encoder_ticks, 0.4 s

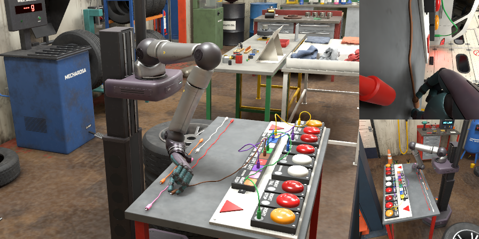R joints 28 85 -13 114 23 -75 -36, 312 -357 11, -17 -75 -64, 94 -33 14, 9, tips 11 30 124, 15 64 125, 6 44 74, -10 40 66, -21 39 59. Torso joints 877. Base. Camera 877 -1640 764, -37 87 -33, 92 38 -2
2363,3017,1901,3341,2315,1192,1643,9,11,30,124,15,64,125,6,44,74,-10,40,66,-21,39,59,877,0,0,2048

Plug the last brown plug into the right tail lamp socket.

2365,3028,1901,3330,2313,1190,1645,0,15,34,125,16,57,125,6,44,74,-10,40,66,-21,39,59,877,0,0,2048
